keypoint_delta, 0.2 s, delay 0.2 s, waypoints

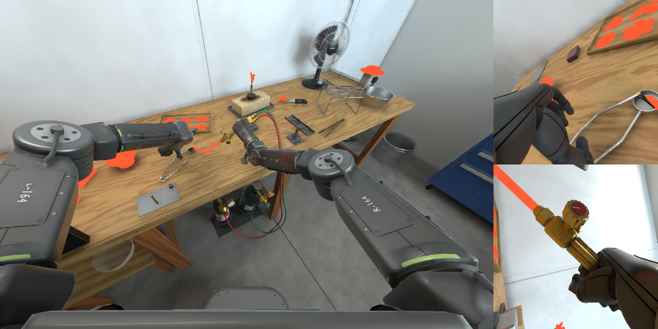R -34 441 617, -7 29 96, -67 -72 17, 0, tips 18 54 91, 17 36 54, 4 34 54, -8 31 50, -18 30 47. L -318 520 505, -7 100 3, 89 8 -44, 22, tips 13 -15 91, 13 -64 91, 5 -36 62, -8 -34 55, -18 -33 50. Base. Head 0 49. Camera 1356, 0 75 66, 100 0 0

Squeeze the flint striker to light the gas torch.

R500502501500501499500501499t502510492i500500498m500501499r500503499l501502497 L500499499500500500500500500t500500500i500500500m500500500r500500500l501501499 B500500500 E502501
